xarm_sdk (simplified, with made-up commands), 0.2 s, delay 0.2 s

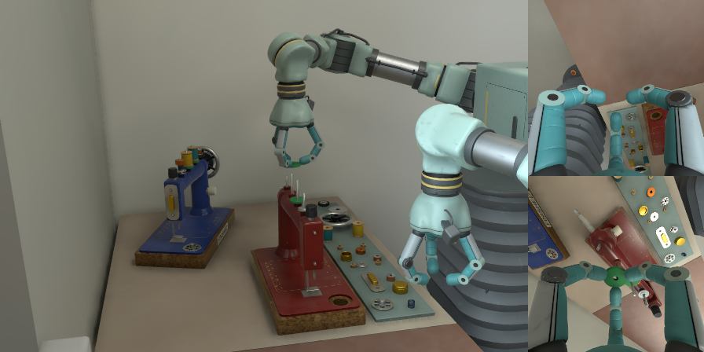R 523 -104 258, 0 -1 -100, -43 90 0, 28, tips 0 -23 132, 19 11 132, -19 10 132. L 360 303 167, 0 0 -100, 95 30 0, 33, tips 0 24 133, 21 -12 132, -21 -12 132. Base. Camera 711 1112 600, -10 -95 -29, -99 11 -3
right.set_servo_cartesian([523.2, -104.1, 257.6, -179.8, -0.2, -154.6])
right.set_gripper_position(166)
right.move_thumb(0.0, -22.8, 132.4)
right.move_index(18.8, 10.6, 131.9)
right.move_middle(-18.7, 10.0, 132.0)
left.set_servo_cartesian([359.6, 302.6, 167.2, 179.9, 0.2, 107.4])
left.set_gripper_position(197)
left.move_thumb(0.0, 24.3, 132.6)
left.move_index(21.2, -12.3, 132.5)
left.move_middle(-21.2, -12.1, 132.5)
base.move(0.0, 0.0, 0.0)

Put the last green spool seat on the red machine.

right.set_servo_cartesian([527.7, -92.7, 249.7, -179.9, 0.1, -154.1])
right.set_gripper_position(78)
right.move_thumb(0.0, -9.8, 123.9)
right.move_index(3.2, -0.9, 120.5)
right.move_middle(-2.2, 1.4, 120.5)
left.set_servo_cartesian([359.4, 301.8, 167.5, 179.9, 0.2, 107.4])
left.set_gripper_position(199)
left.move_thumb(0.0, 24.4, 132.7)
left.move_index(21.4, -12.6, 132.6)
left.move_middle(-21.7, -12.6, 132.6)
base.move(0.1, 0.1, 0.0)
